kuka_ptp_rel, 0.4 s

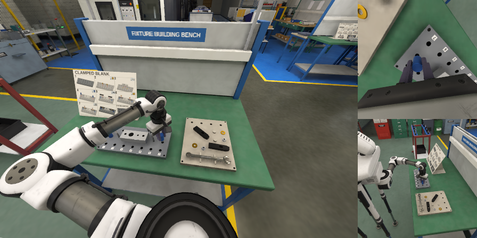R joints -84 92 84 123 -96 -94 85, 612 152 58, 0 0 -100, -82 57 0, 23. Torso joints 633. Base. Head 8 44. Camera 251 11 549, 71 10 -70, 14 -99 0

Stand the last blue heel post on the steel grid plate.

PTP_REL {A1 -0.22, A2 -0.93, A3 1.25, A4 0.65, A5 1.80, A6 0.90, A7 -0.28}
GRIP(0.0)
